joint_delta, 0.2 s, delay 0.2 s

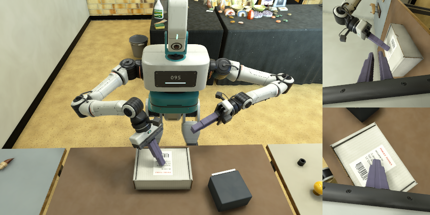R joints 82 37 -64 105 -99 83 15, 518 -66 91, 32 39 -86, 77 -63 0, 0. L joints 52 77 -52 141 -96 16 -73, 417 71 176, 50 -85 -16, -31 0 -95, 14. Torso joints 203. Base. Camera 982 -48 827, -73 -2 -68, -2 100 -1

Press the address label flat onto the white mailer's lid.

R510499505505510512507501 L491556528490742488289574 B500500500
